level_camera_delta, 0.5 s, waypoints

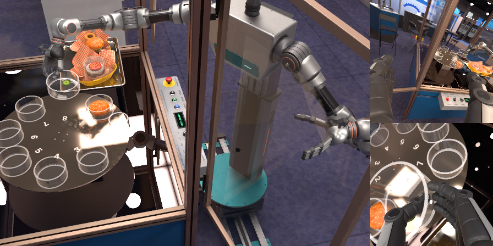R -603 1265 1598, -19 78 -60, -85 18 50, 1, tips 0 -11 144, 23 2 144, 0 9 146, -23 9 146. L 428 1069 1038, -99 14 -3, -7 -28 96, 126, tips 0 76 145, 23 -74 147, 0 -74 147, -23 -74 147. Base. Camera 2404, 1 70 71, 100 -2 0

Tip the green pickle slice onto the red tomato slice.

R506474543517463510499t500521488i500493496m500486494r500487494 L500500500 B500500500
